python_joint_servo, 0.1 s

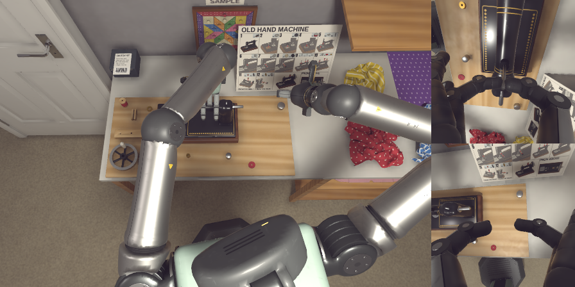R joints 139 57 -116 129 -75 -3 -101, 541 -271 377, 57 0 -82, -13 -99 -9, 28, tips 0 -24 129, 23 99 133, 0 22 131, -23 101 131. L joints 114 -13 -135 49 -69 51 -39, 637 -8 255, -5 4 -100, 98 -17 -6, 0, tips 0 10 128, 23 -78 145, 0 -7 130, -23 -81 144. Torso joints 765. Base. Camera 119 55 1199, 34 -5 -94, -18 -98 -1
right.servo_j([2.427, 0.994, -2.025, 2.246, -1.302, -0.045, -1.766])
right.gripper.move(0.028)
right.move_thumb(0.000, -0.024, 0.129)
right.move_index(0.023, 0.099, 0.133)
right.move_middle(0.000, 0.022, 0.131)
right.move_ring(-0.023, 0.101, 0.131)
left.servo_j([1.988, -0.233, -2.354, 0.857, -1.206, 0.896, -0.675])
left.gripper.move(0.000)
left.move_thumb(0.000, 0.010, 0.128)
left.move_index(0.023, -0.078, 0.145)
left.move_middle(0.000, -0.007, 0.130)
left.move_ring(-0.023, -0.081, 0.144)
torso.move(0.765)
base.move(0.000, 0.000, 0.000)

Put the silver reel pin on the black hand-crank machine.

right.move_index(0.023, 0.103, 0.129)
right.move_middle(0.000, 0.021, 0.131)
right.move_ring(-0.023, 0.103, 0.129)
left.servo_j([1.987, -0.230, -2.353, 0.859, -1.205, 0.894, -0.675])
left.move_thumb(0.000, 0.011, 0.128)
